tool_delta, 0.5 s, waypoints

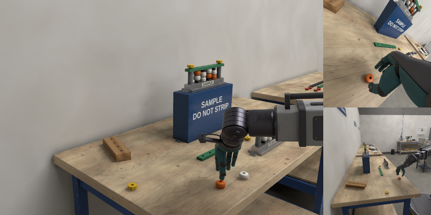R 189 467 910, -1 100 0, 7 0 100, 44, tips 15 18 122, 21 77 123, 4 77 123, -13 77 120, -28 79 107. Base. Camera 526, 0 27 96, 100 0 0

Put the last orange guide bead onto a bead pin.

R501500530500500500497t500502500i500496500m500498500r500498500l500491501 B500500500
